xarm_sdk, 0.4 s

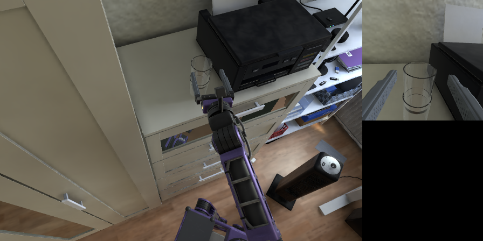R 374 -402 1420, 51 -85 -13, -86 -52 1, 80. Camera 272 78 1981, 18 -46 -87, -92 -39 2
arm.set_servo_cartesian([373.8, -402.3, 1420.4, 176.7, -82.3, -55.7])
arm.set_gripper_position(850)

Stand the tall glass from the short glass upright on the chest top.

arm.set_servo_cartesian([378.7, -412.0, 1420.5, 176.5, -82.2, -54.6])
